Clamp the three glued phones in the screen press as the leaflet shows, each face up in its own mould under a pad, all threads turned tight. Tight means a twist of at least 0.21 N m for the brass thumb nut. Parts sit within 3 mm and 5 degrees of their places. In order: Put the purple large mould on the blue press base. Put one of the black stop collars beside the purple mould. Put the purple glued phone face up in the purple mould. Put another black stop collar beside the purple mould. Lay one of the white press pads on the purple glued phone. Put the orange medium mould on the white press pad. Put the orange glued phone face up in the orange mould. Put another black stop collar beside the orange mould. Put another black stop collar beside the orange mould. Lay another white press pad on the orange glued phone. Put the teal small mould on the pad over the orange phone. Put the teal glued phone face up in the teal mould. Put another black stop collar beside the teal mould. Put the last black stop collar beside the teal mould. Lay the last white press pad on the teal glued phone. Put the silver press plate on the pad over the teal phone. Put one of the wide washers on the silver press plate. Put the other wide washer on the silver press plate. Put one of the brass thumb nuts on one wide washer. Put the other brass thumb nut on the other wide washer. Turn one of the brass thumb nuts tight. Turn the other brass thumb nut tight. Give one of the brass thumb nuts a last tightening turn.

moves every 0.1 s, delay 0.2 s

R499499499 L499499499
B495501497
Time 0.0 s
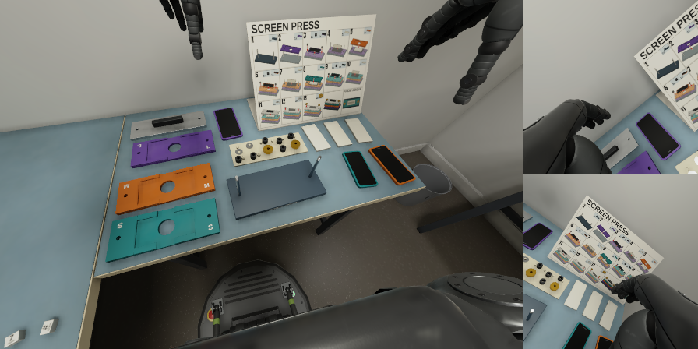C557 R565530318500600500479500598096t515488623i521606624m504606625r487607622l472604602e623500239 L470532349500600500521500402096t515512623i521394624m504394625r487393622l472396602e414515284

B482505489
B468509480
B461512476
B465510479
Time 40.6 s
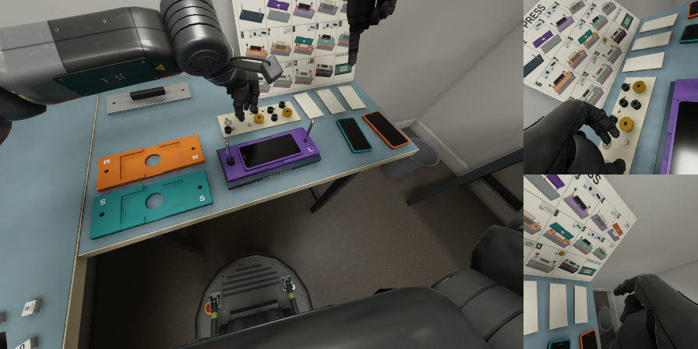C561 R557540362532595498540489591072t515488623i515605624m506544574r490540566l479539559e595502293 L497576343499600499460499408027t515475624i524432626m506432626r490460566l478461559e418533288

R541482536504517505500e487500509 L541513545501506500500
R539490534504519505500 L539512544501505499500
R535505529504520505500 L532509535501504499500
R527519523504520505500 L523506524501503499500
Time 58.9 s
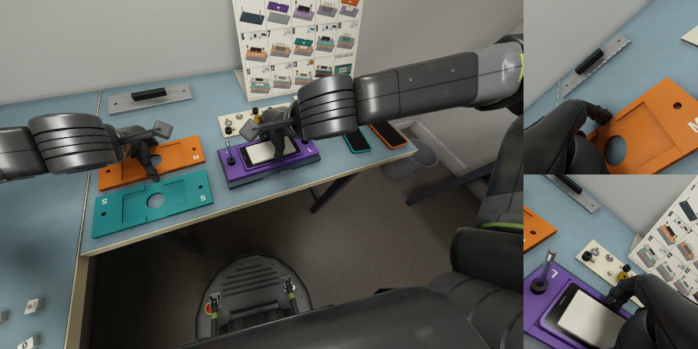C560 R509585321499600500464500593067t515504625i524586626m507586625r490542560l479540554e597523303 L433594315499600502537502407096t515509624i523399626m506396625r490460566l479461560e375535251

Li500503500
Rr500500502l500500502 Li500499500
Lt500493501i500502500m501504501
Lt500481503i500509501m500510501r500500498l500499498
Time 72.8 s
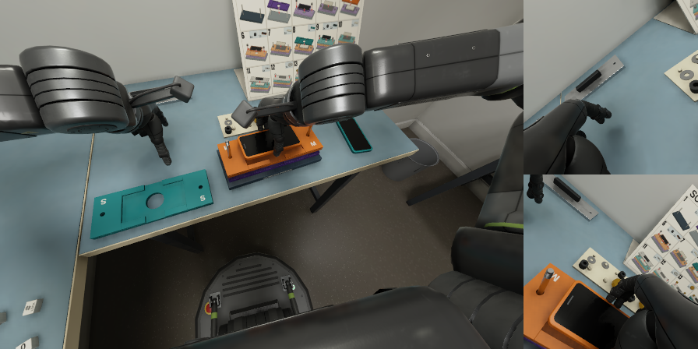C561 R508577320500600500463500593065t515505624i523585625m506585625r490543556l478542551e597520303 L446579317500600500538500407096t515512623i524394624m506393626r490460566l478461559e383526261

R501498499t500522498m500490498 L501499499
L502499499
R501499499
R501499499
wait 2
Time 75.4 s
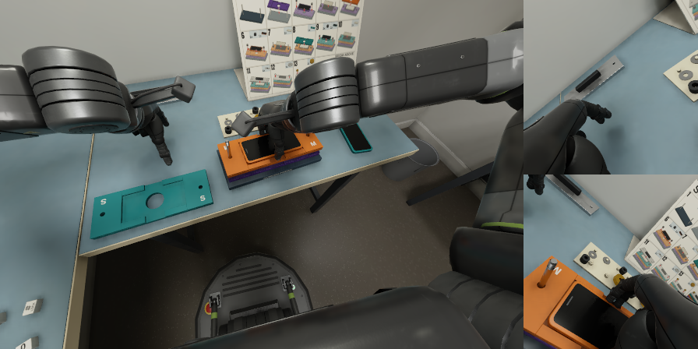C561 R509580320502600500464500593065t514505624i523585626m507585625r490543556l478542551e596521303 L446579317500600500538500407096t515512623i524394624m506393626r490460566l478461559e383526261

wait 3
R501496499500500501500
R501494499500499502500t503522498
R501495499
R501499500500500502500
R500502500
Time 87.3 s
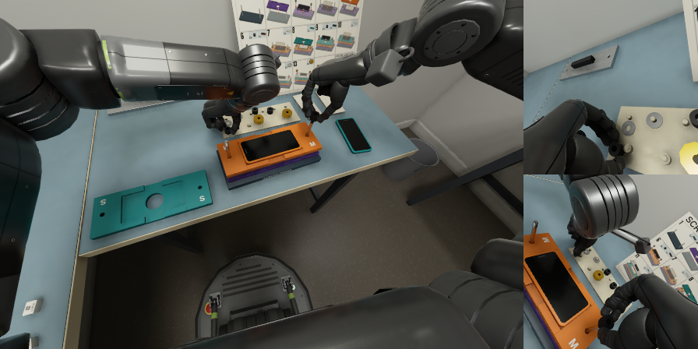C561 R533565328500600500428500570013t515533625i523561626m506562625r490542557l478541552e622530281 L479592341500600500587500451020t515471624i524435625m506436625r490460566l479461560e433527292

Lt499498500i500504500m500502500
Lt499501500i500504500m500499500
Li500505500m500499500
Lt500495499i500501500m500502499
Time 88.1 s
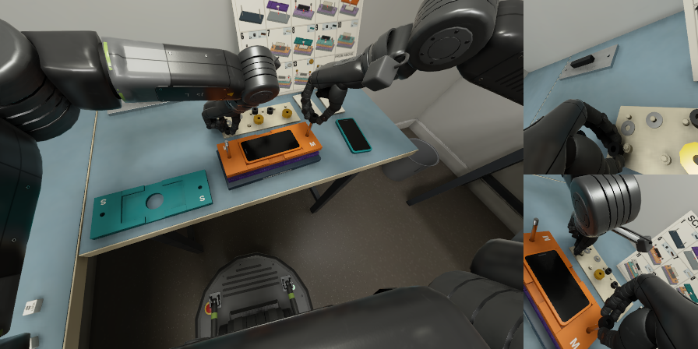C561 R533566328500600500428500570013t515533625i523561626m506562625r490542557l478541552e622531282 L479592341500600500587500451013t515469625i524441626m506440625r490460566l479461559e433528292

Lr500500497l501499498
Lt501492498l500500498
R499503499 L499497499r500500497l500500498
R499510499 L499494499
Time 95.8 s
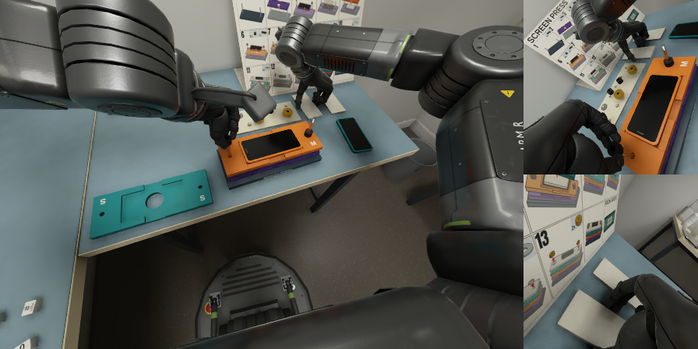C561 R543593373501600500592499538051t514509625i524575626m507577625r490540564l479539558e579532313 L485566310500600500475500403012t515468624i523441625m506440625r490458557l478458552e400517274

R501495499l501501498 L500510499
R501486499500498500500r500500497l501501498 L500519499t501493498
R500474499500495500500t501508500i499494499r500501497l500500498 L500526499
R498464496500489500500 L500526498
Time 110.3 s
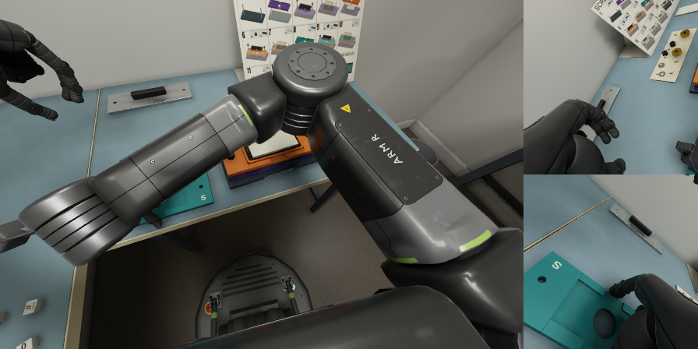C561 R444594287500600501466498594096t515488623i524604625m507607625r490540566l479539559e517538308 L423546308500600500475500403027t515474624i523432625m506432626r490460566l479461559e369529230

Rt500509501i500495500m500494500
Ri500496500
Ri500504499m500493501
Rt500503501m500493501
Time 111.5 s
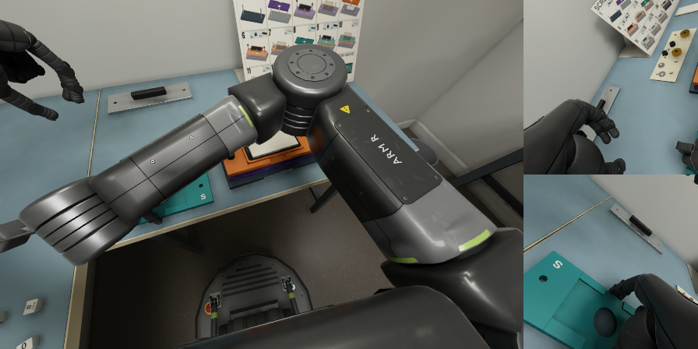C561 R444594287500600501466499594089t515497625i523601626m507601625r490540564l479539557e517538308 L423546308500600500475500403027t515474624i523432625m506432626r490460566l479461559e369529231

Rt501528500i500487502m499486500l500500498
Rr500500497l500500498
Rl500500498
R501501499m500487501r500501497l500501498
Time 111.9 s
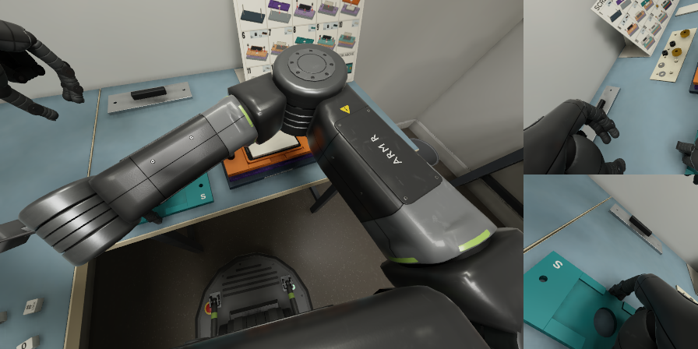C561 R444594287500600501466499594089t515497625i524601626m506601625r490540561l479540554e517538308 L423546308500600500475500403027t515474624i523432625m506432626r490460566l479461559e369529231

R501497499t501525501i499489503m500488501l500501498
R501488499t501523501i499490503m500489501
R501475499t501521501r499501499l500501499
R501459500t501523501i499488503m499488501r499501499e503471497
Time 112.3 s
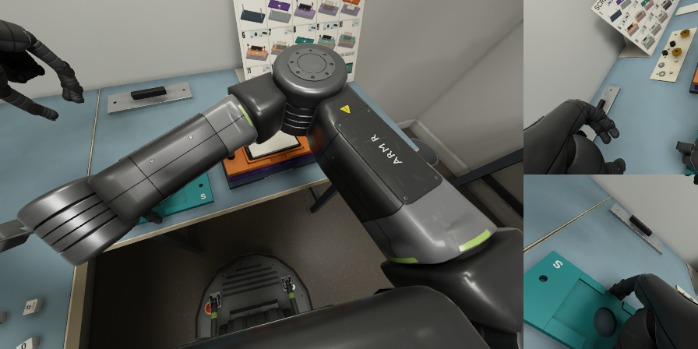C561 R444593286500600501466499594089t515497625i524601626m507601625r491541557l479541552e518537307 L423546308500600500475500403027t515474624i523432625m506432626r490460566l479461559e369529230

R502445499t501526500m499487500e505449492
R505439502r500501499e513432488
R511439506500499500500e523428485
R522449514t501526501m500488500e534444491
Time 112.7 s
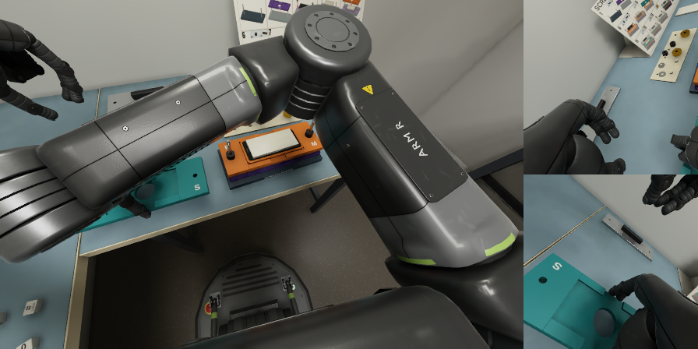C561 R444576287500600501466499594088t515497624i523600626m506600625r490542556l478542551e520521305 L423546308500600500475500403027t515474624i523432625m506432626r490460566l479461559e369529230

R535464523t501525501e545467502
R545481531i500489502m500489500e552491513
R550491536e557501516
R551497536e558508515
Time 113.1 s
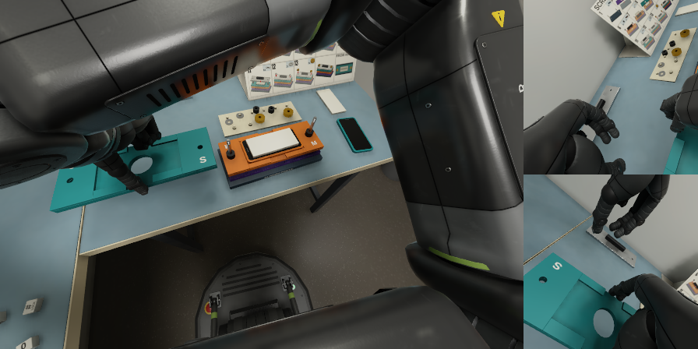C561 R455561294500600500465499594089t515497624i523600626m506600625r490543556l478542551e536506305 L423546308500600500475500403027t515474624i523432625m506432626r490460566l479461559e369529230

R551500535500499499500t501524501e560515514
R550500535t501522501i499490502m500489500e560519511
R550500535m500490500e559519506
R551500536t501521501e559518501
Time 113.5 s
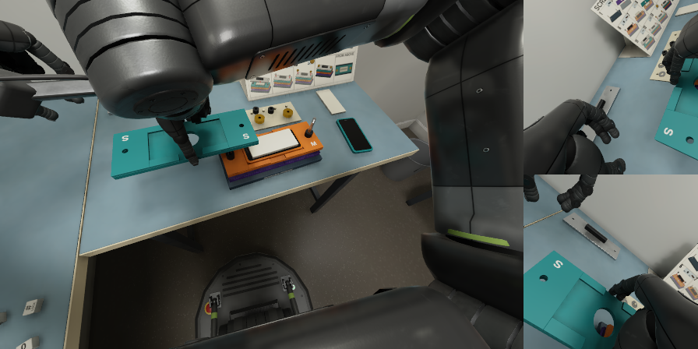C561 R471561306500600500465500594089t515497624i523601626m506601625r490543556l478542551e552509309 L423546308500600500475500403027t515474624i523432625m506432626r490460566l479461559e369529230

R551500535500500500500e558516495
R551500535t500520501i500491502e557517491
R550500535t500519501m500491500e554515487
R543500530
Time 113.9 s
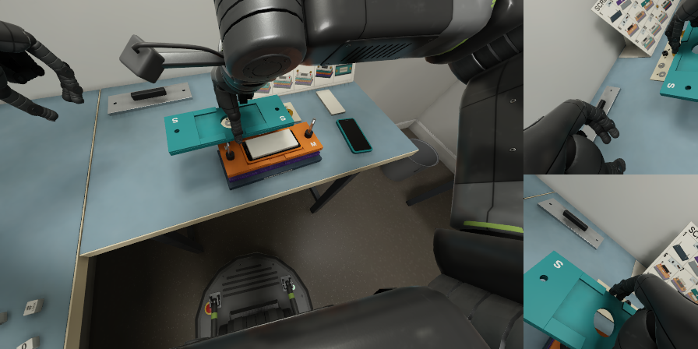C561 R490562320500600500464500593089t515497624i523601626m506601625r490543556l478542551e575516311 L422547308500600500475500403027t515474624i523432625m506432626r490460566l479461559e369529230

R533499523
R521499513t500518501
R510498506
hold
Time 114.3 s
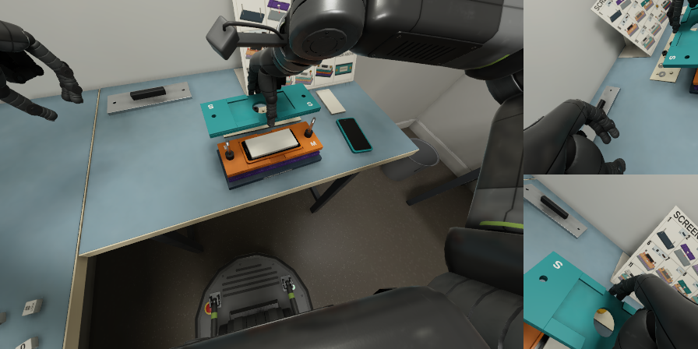C561 R504562331500600500464500593089t515497624i523601626m506601625r490543556l478542551e591521306 L422546308500600500475500403027t515474624i523432625m506432626r490460566l479461559e368529230

hold
hold
hold
hold
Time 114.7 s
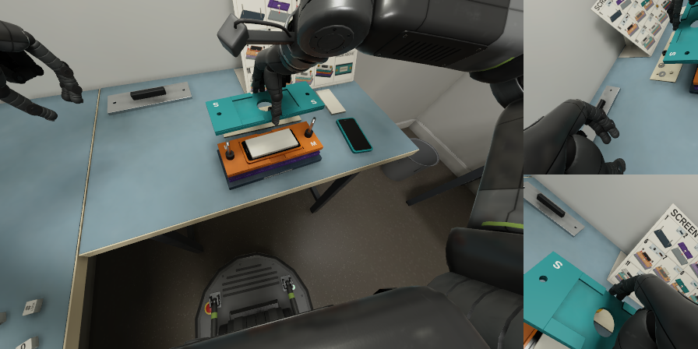C561 R506562332500600500464500593089t515497624i523601626m506601625r490543556l478542551e594522305 L422546308500600500475500403027t515474624i523432625m506432626r490460566l479461559e369529230

Rt500517502i500492502m500492501
R500499499
hold
R500499499500499500500t500521501i499489502m500489500
Rt501526500i499486503m500487500
Rt501528500m500486500
R501498497t501527500m500487500
R504498491t501525500
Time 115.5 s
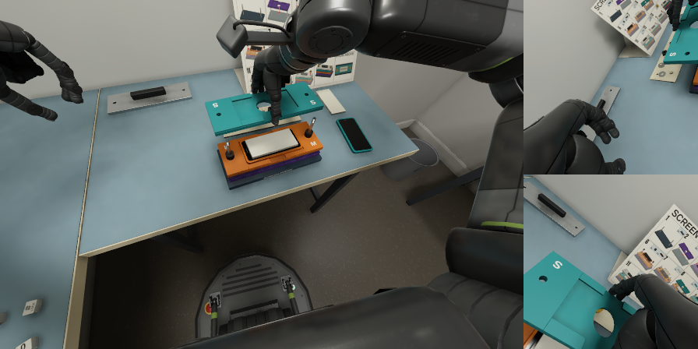C561 R505562332500600500464500593089t515497625i524601626m507601625r490543556l478542551e594522305 L422546308500600500475500403027t515474624i523432625m506432626r490460566l479461559e369529230

R507499484501500501500
R510499476
R512500472501500501500t501524501i499488502m500488500
R511500474501500501500
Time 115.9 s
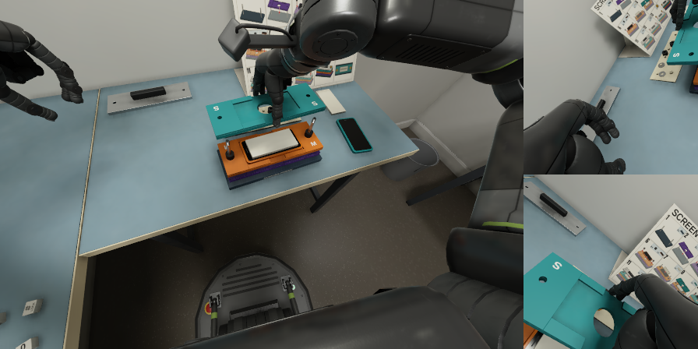C561 R506562329500600500464500593088t515497624i524601626m507601625r490543556l478542551e595522304 L422546308500600500475500403027t515474624i523432625m506432626r490460566l479461559e369529230

R509502481t501523501i499489502m500489500
R505502488t501522501
R502503494t501521501i499490502m500490500e502500499
R501504497t501520501i499491502m500491500e501498499
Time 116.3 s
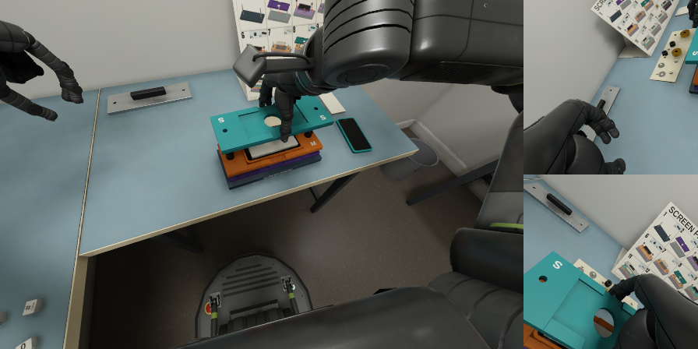C561 R510563320498600502464498593089t515497624i523600626m507601625r490543556l478542551e599523302 L422546308500600500475500403027t515474624i523432625m506432626r490460566l479461559e368529230

R501504499
R501504499t501518501
R500502499
R500501499t501517501i500491502m500491500
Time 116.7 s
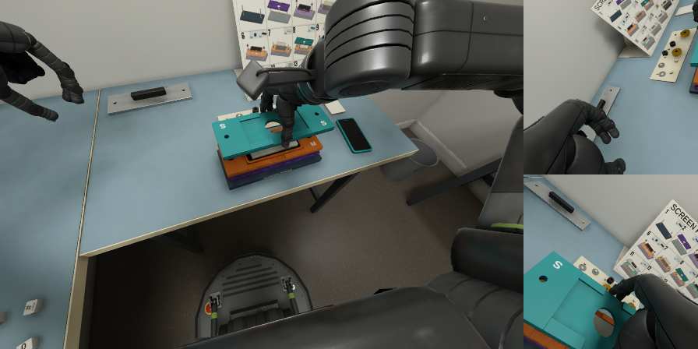C561 R510565319499600501464498593089t515497624i523601626m507601625r490543556l478542551e600522302 L422547308500600500475500403027t515474624i523432625m506432626r490460566l479461559e368529230

Rm500492501
R501499499
Rt500516502i499492502
hold
Rt500515501m499492500
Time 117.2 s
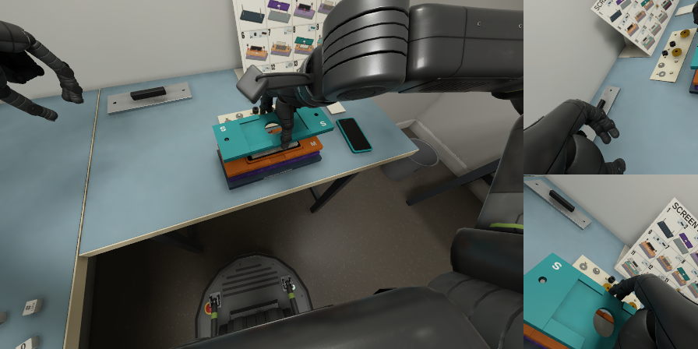C561 R510566319499600501464498593089t515497624i524601626m507601625r490543556l478542551e600523302 L422546308500600500475500403027t515474624i523432625m506432626r490460566l479461559e368529230

R501498500t501520501i499490502m499490500
Rt501524500i499488502m500488500
R501499500t501524501
Rt500522501i500489502m500489500
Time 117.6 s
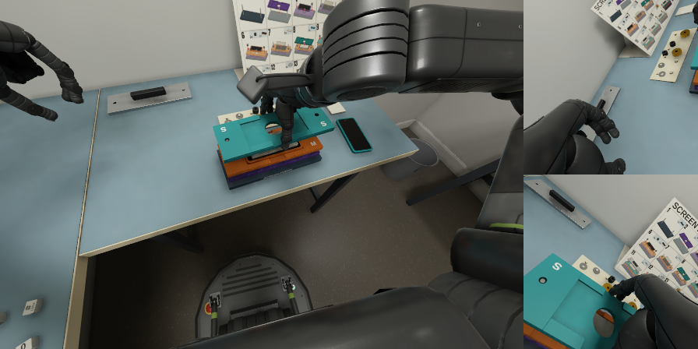C561 R510566319499600501464498593089t515497624i523601626m506601625r490543556l478542551e600523302 L422546308500600500475500403027t515474624i523432625m506432626r490460566l479461559e368529230

Rt500520501i500490502m500491500
Rt500519501i500491502
Ri500492502m500492500
Rt500518502m500492501
Rt500517502
R500498500500499500500
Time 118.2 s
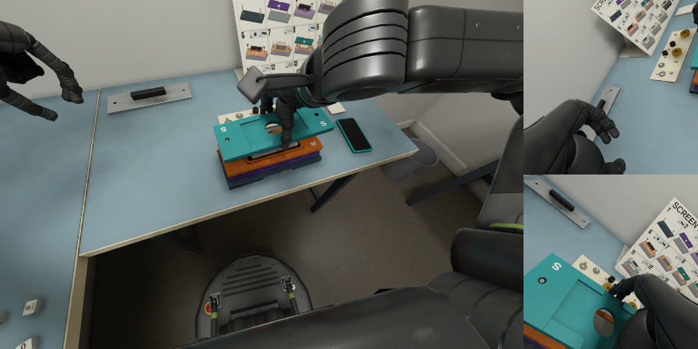C561 R510566319499600501464498593089t515497624i524601626m507601625r490543556l478542551e600523302 L422546308500600500475500403027t515474624i523432625m506432626r490460566l479461559e368529230

Rt501520501i499490502m500490500
R500499499t501525500i499487502m500488500
Rt501527500m500487500
Rt501526500
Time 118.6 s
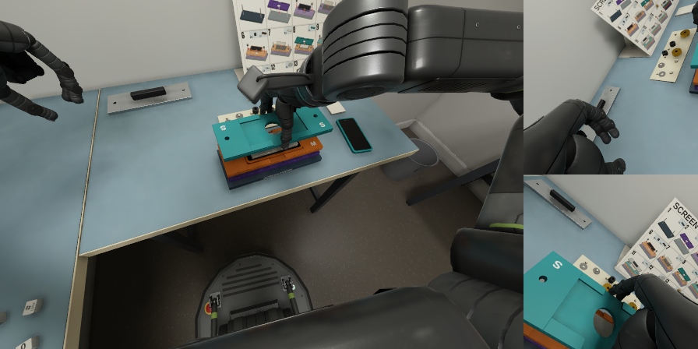C561 R510566319499600501463498593089t515497625i524601626m507601625r490543556l478542551e600523302 L422546308500600500475500403027t515474624i523432625m506432626r490460566l479461559e368529230

Rt501523501i499488503m499489500
Rt501521501i499489502m499490500
Rt501519501i499490502m500491500
Rt501521501i500490502m500490500
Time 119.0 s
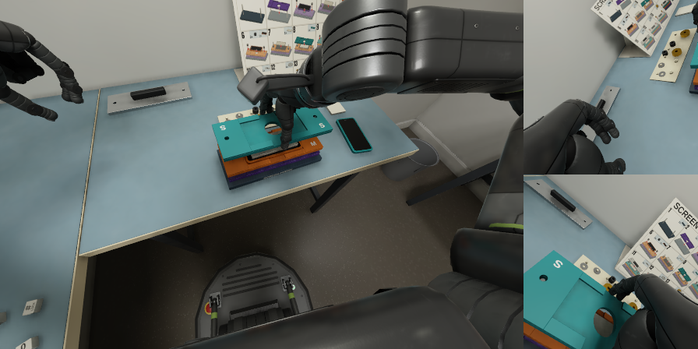C561 R510567319499600501463498593089t515497624i524601626m507601625r490543556l478542551e600523302 L422546308500600500475500403027t515474624i523432625m506432626r490460566l479461559e368529230

R501501500t501523501
R501506500t501522500m500492500
R500514502t500494499i501506498m500505500r500498507l501498506
R499520502t500492499i501509497
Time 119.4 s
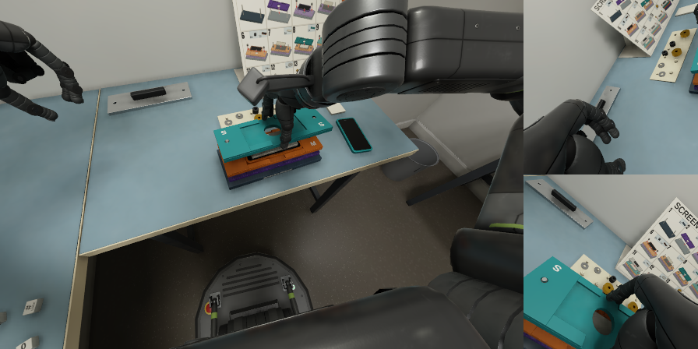C561 R510567319499600501463499593074t515502625i523588629m506592625r490543556l478542551e600523302 L422546308500600500475500403027t515474624i523432625m506432626r490460566l479461559e368529230

R500516502t499492499i501510497
Ri501509497
Rt500501500i500507497r500500502l500500502
Ri500507497r500500502
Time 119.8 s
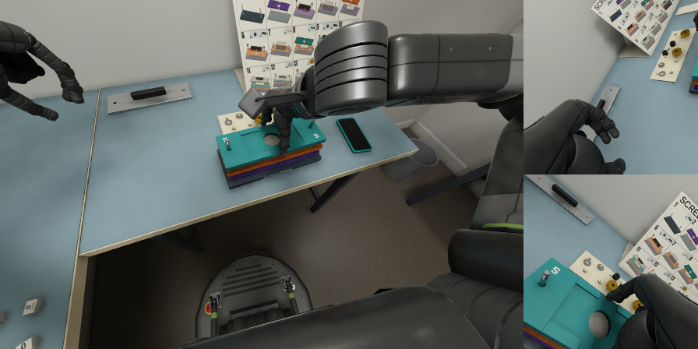C561 R510573319499600501463499593083t515496624i523591628m506597625r490541563l479540557e600526303 L422547308500600500475500403027t515474624i523432625m506432626r490460566l479461559e369529230

Ri500507497r500500502
Rr500500502l500500501
Ri501505498
R500502499i501504498l500499501
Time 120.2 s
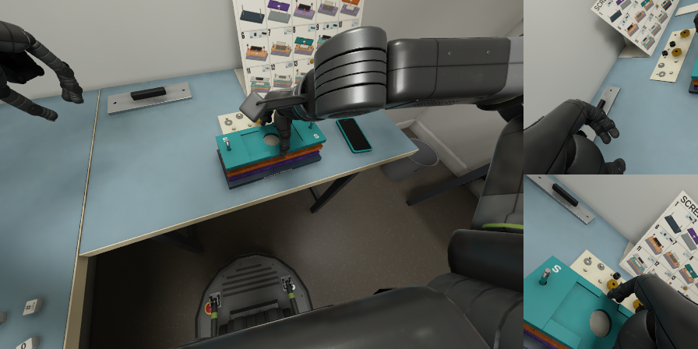C561 R510573319499600501463498593085t515496624i523595627m506597625r490541565l479540558e600527303 L422546308500600500475500403027t515474624i523432625m506432626r490460566l479461559e368529230

R500504499i501504498
R500507499i500504498
R501507500t500495500i500506498m500505500
R501506499t500491499i500509497m500509500
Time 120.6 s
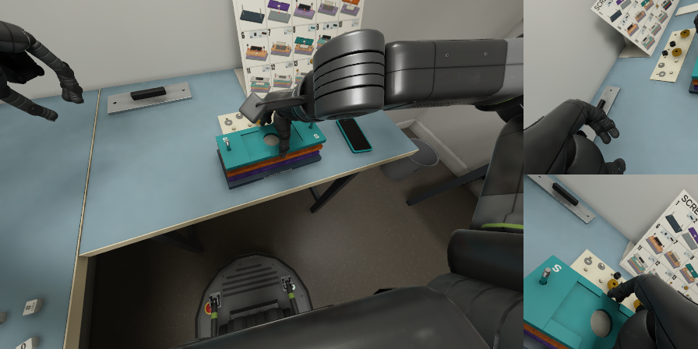C561 R510574319499600501463498593085t515497624i524596627m506597625r490541566l478539560e600527303 L422546308500600500475500403027t515474624i523432625m506432626r490460566l479461559e368529230

R501504499i500511497
Ri500512496m500505500
Ri500511496 L501499500
Ri500505498
